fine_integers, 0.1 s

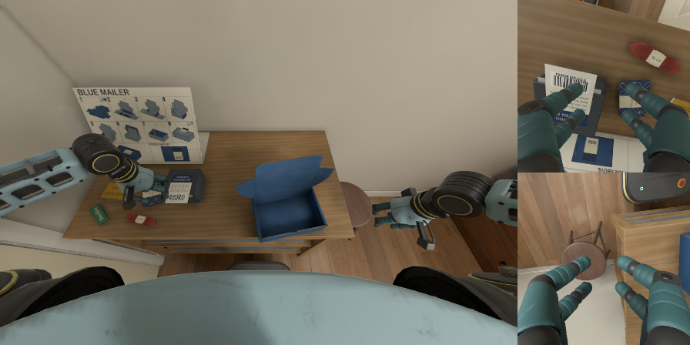R 276 -381 911, 9 0 -100, 11 99 0, 30, tips 18 -23 131, 19 23 131, -19 23 131, -19 -23 131. L 361 334 919, 7 -1 -100, -21 98 -2, 49, tips 19 33 131, 19 -32 131, -19 -32 131, -19 32 131. Base. Head 0 58. Camera 121 0 1426, 53 0 -85, 0 -100 0
27624,-38140,91144,1640,30509,1,2971,1834,-2261,13086,1857,2330,13137,-1857,2270,13104,-1857,-2325,13088,36099,33393,91896,-3315,30539,-223,4854,1881,3276,13094,1857,-3198,13109,-1857,-3207,13086,-1857,3223,13067,0,0,0,-4,10117

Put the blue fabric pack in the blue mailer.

27639,-38135,91136,1639,30499,13,3016,1835,-2209,13108,1857,2354,13121,-1857,2186,13063,-1857,-2322,13083,36790,34649,91902,-6258,30167,-223,6073,1881,3868,13092,1857,-3879,13107,-1857,-3888,13084,-1857,3908,13065,6,8,-2,-2,10116
